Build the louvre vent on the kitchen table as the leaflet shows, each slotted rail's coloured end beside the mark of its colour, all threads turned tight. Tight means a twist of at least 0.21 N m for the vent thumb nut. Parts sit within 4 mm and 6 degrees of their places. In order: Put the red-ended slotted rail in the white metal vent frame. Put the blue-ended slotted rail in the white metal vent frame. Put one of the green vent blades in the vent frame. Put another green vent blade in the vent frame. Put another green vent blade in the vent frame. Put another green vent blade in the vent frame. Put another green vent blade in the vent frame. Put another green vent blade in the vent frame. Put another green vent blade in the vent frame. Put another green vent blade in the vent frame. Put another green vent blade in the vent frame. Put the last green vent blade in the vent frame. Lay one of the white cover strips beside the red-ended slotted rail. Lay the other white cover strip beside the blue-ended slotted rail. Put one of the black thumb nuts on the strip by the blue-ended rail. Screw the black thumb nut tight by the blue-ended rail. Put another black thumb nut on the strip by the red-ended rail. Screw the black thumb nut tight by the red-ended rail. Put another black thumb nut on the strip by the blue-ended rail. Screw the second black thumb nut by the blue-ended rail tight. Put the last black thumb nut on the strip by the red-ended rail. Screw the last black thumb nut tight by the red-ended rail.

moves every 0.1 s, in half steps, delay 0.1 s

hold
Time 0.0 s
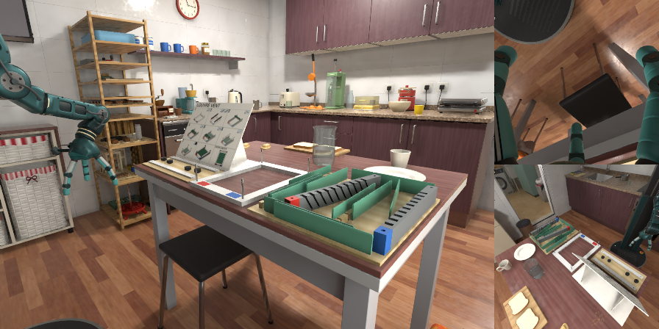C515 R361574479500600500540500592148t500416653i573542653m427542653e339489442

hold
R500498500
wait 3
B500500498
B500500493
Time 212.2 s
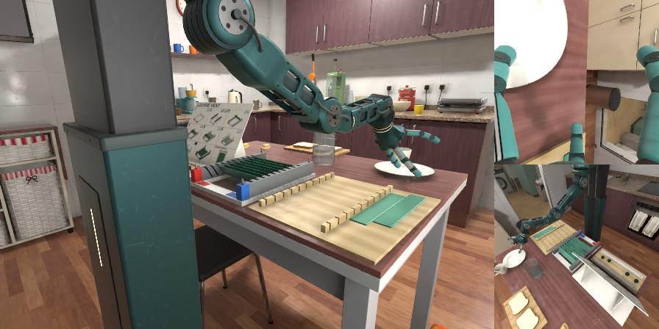C515 R641558475575565487524455414148t500415653i573542652m427542653e547515430

R508520509
R507524507503500501500
R502522503
R498520497
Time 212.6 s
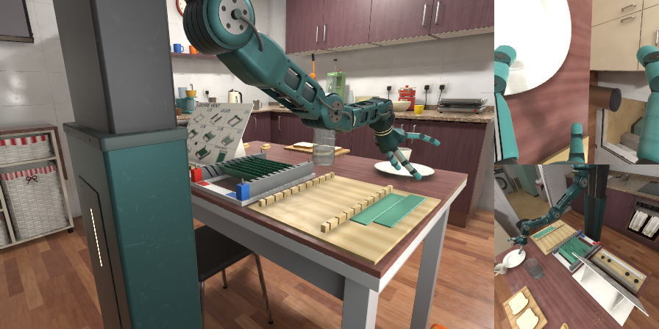C515 R642560476575565487524455414148t500415653i573542652m427542653e549512431

R495516496
R493512493
R488506489
R484502484
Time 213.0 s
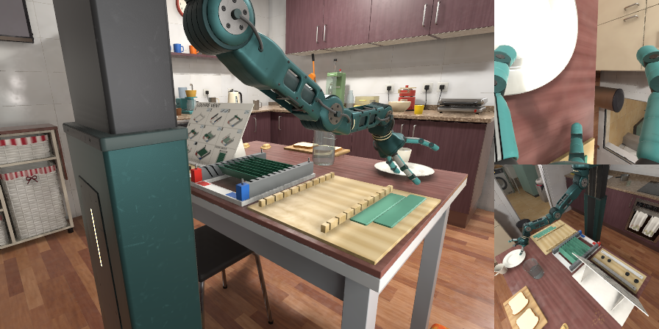C515 R641564476575565488524456413148t500415653i573542652m427542653e548514430

R479502480
R476502475
R473502475t500501500
R472502473
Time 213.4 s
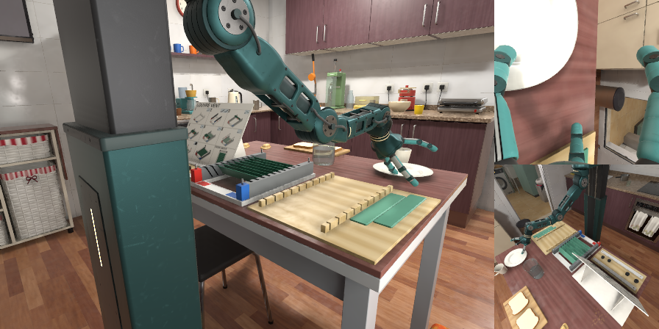C515 R638564473575565488524456413148t500415653i573542652m427542653e544522426

R473502475t500501499
R475502474
R475502474
R472500473
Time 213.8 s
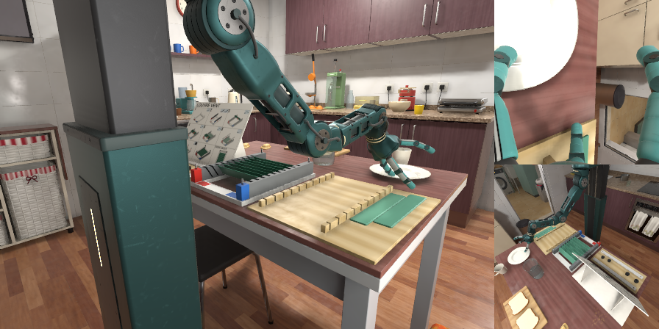C515 R632564467575565488524456413148t500416652i573542652m427542653e539529422

R472500473
R473500475t500499501
R476500475
R476502475
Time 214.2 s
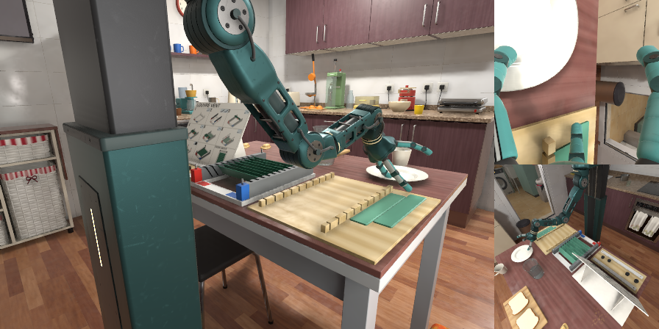C515 R626564462575565488524456413148t500416652i573542652m427542653e534535418

R478502479
R486502487
hold
Rt500501500
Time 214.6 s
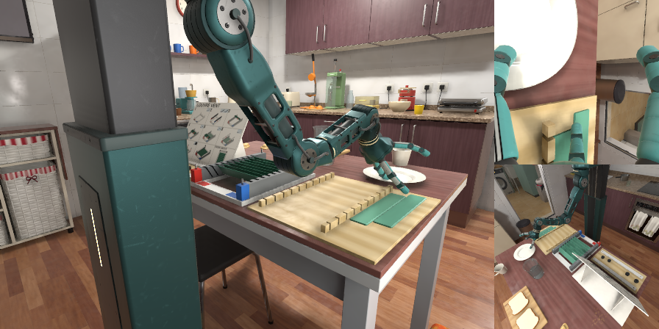C515 R622564458575565488524456413148t500415653i573542652m427542653e530538415

hold
hold
R499494498e500492500
R499484498e500480500
R500468500e500466500
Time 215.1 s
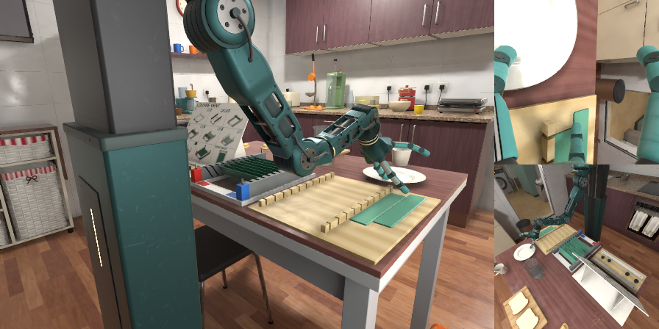C515 R622564458575565488524456413148t500416653i573542652m427542653e530538415

R501456502e501458502
R501444502e502454503
R500446500e502454503
R500448500e501454502
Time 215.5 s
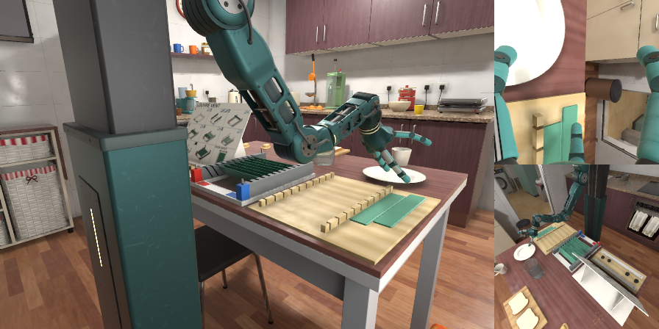C515 R622554458575565488524456414148t500416653i573542652m427542653e530530415

R500454500e501454502
R500454500e501454502
R500456500e500454500
R500456500e500454500
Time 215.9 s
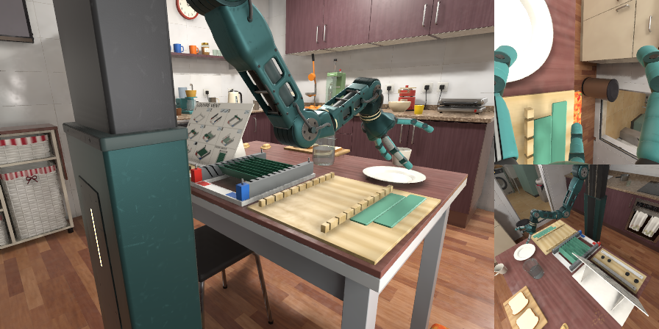C515 R622544457575565488524456414148t500416653i573542652m427542653e530520415

R500454500e500454500
R500454500e500456500
R500454500e501456502
R500458500e500456500
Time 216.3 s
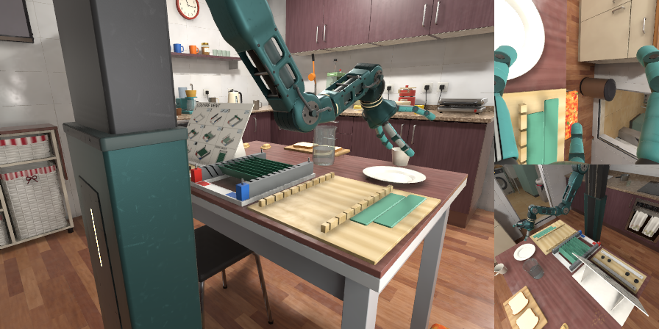C515 R622535457575565488524456414148t500416653i573542652m427542653e530511415

R500456500e500456500
R500458500e500456500
R500464500e497458499
R500478500e497466499
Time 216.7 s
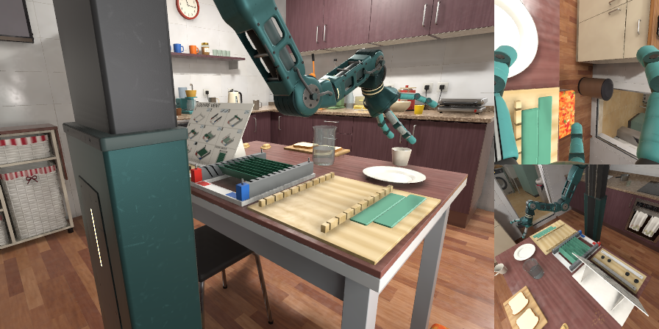C515 R622526458575565488524456414148t500416653i573542652m427542653e530502415

hold
hold
hold
hold
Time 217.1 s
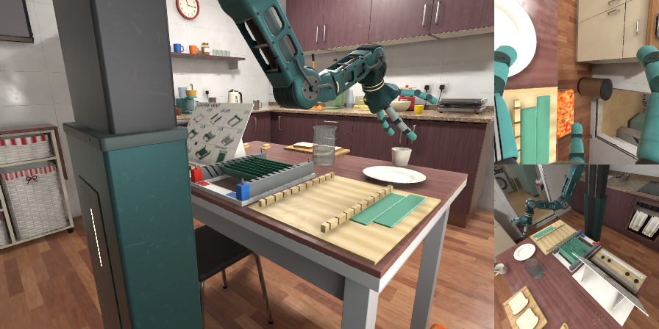C515 R622525457575565488524456414148t500416653i573542652m427542653e530498415

R500500500i499499500
R497512499t500506500i494497500m505497500
R497530499506500501500t500512500i489494500m510494500
R496556501511500502500t500511500m510494500
R496578498514502503500t500502500i496498501m503498501
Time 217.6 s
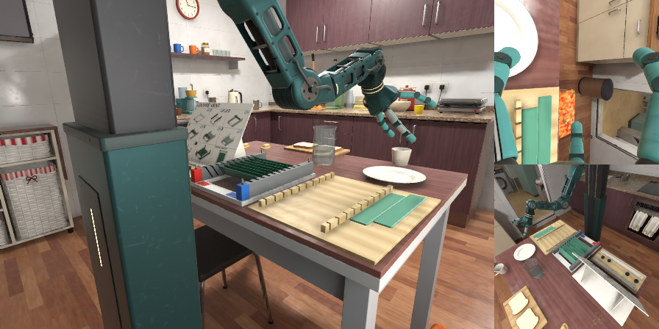C515 R622527458575565488524457413139t500422653i567539653m432539653e529499414

R493594497514502503500t500509502i485492503m514492503
R493598497516500501500t500498500i499500500m501499500
R493594500517500500500t500501499
R493588500516500501500t500501499i498499499m501500499
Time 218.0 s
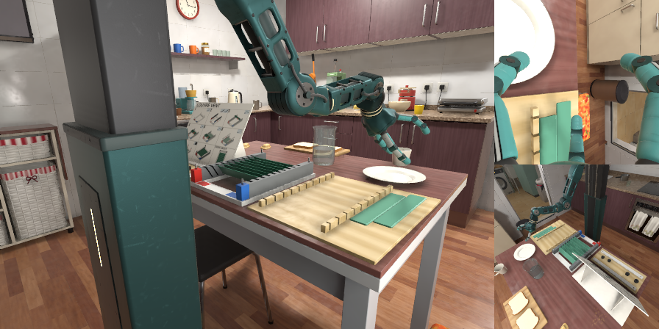C515 R621545457573568494524466409116t500431654i556532654m443533655e526502411

R494568499513500501500t500514501i483490501m516491501
R496546498508500502500t500500499i502501500m498501499
R499522498t500496499i507504499
R500506500
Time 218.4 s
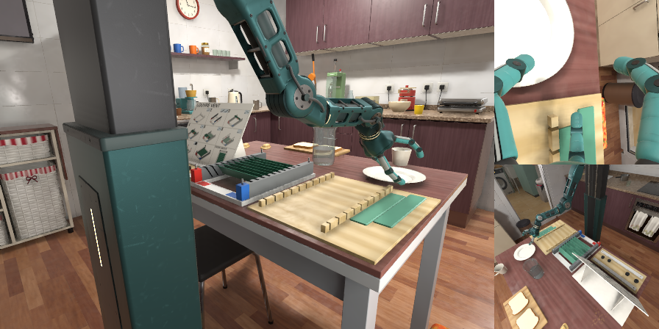C515 R620560457573568500523475406103t500436654i550529654m449529655e525502409

hold
hold
hold
R500500500
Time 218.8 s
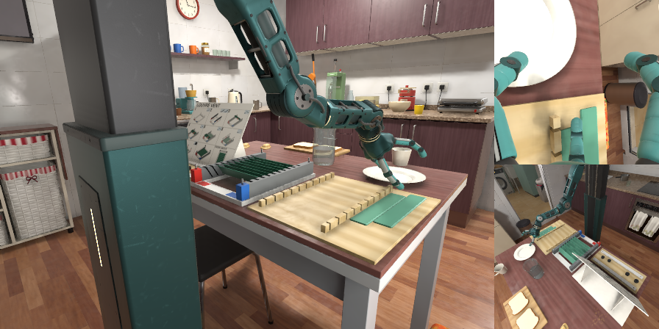C515 R620560457573569500524475406125t500428652i561535653m439536653e526502409

R500506500t500502500i499499500m501499500
R499514498
R496518498502500499500
R494518495
R489514491
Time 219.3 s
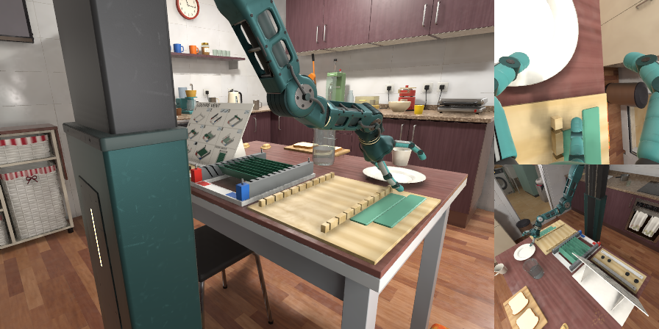C515 R619563457573569500524475406123t500430652i560535653m439535653e526502409

R485506486
R478502481
R473502475
R468502471
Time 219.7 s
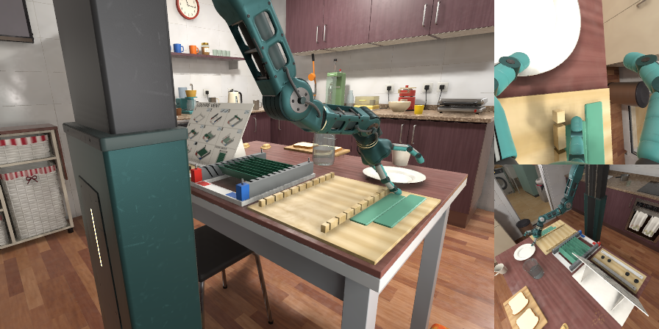C515 R616564455573568501524476406122t500430652i560535653m441534653e522504407

R467502469m498501499
R466500468
R466500468m497502499
R467500469
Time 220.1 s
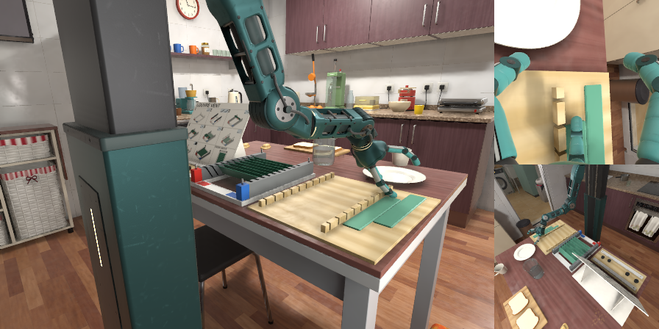C515 R610564449573568501524476406121t500430652i560535653m441534653e514508402

R467502469
R467502469
R467502469
R465502471
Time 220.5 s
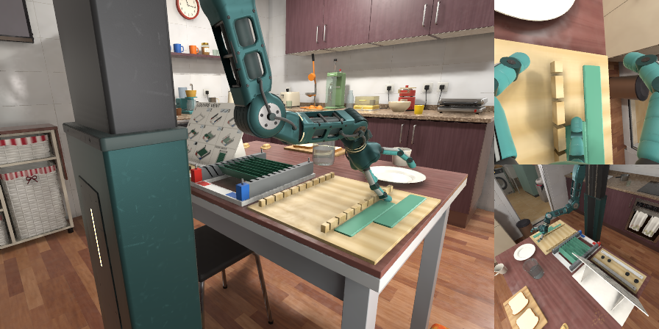C515 R603564442573568501524476406122t500430652i560535653m441534652e506511397

R467502469
R466502468
R466502468m497502500
R468502471
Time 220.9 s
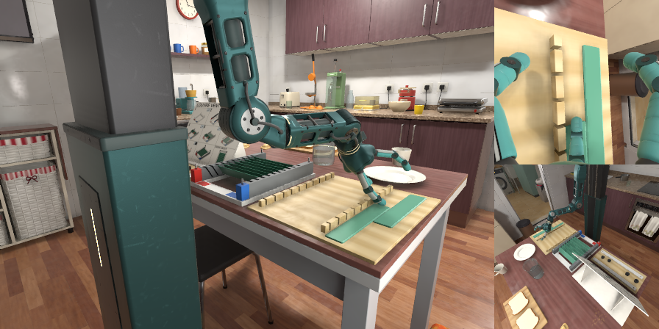C515 R596564436573568501524476406122t500430652i560535653m441534652e498513393

R473502475
R481498484
R493492493
R503488501
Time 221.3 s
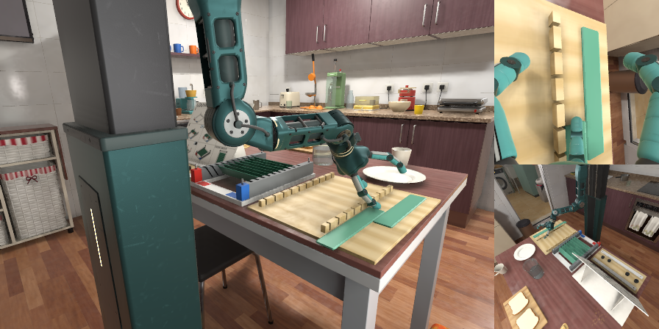C515 R591564431573568501524476406122t500431652i560535653m441534653e492513390

R506486505m501500500
R506488505
Rm502499500
hold
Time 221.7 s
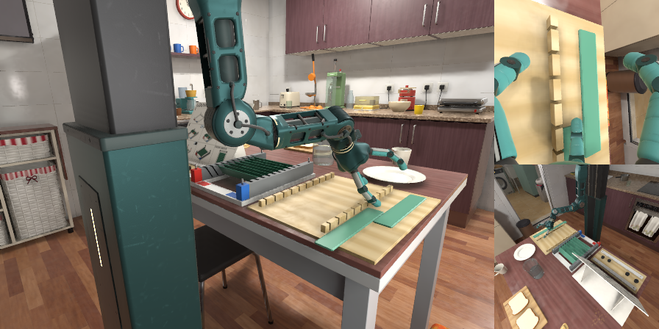C515 R591562431573568501524476406123t500431652i560535653m439535652e492513390

hold
R500486500t500505500i496497500m505497500
R500474500499502503500t500511500i491495500m509495500
R505472494503512515500t500511500i490494500m511494500
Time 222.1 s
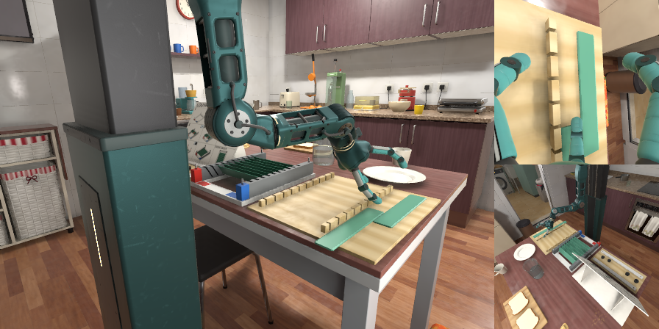C515 R591560431573568501524476406118t500433652i558534653m442534652e492513390

R513482486505526528500t500508500i490494500m511494500
R520490479507536539500t500505500i490494500m511494500
R520498476509540545500t500504500i490494500m511494500
R521502474511540548500t500505500i490494500m509495500
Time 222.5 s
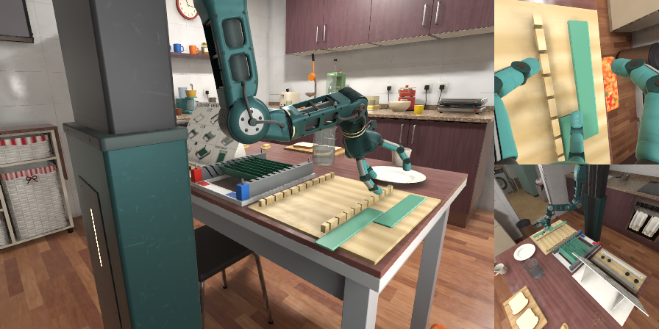C515 R593557428556582491510483402091t500443652i546527653m455526652e499513392

R520502472514540549500t500507500i496498500m504497500
R521500471519540548500t500508500i496498500m503498500
R521502471520540547500t500501500
R520512472522534543500t500506499i489494498m511494498
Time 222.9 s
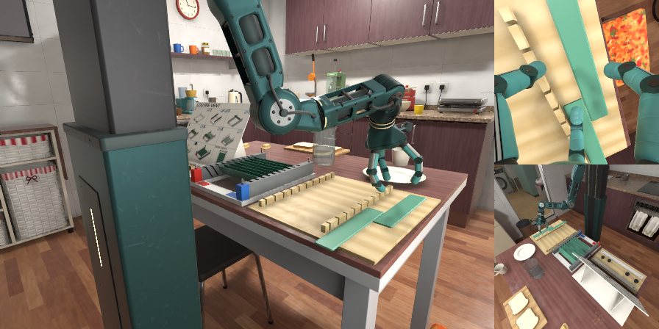C515 R597558422522597490486493401076t500451652i539523653m461522652e515509395

R517524476521528534500t500502500i499499500m501499500
R511530485515518521500t500505500
R504530495t500503501
R499520498501502502500
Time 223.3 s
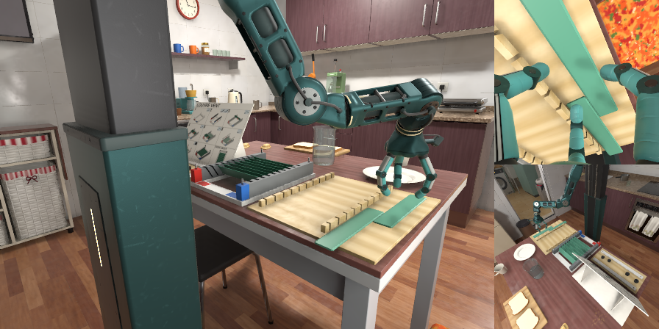C515 R599563419500600500470500405069t500455652i536521652m464521652e527504394

Rt500501500
hold
hold
R500510500
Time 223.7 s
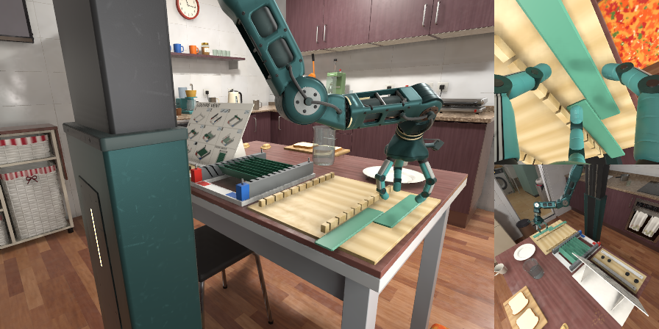C515 R599565419500600500469500405070t500456652i537522653m463521652e528504393

R500522500
R500530500
R500532500
R500528500
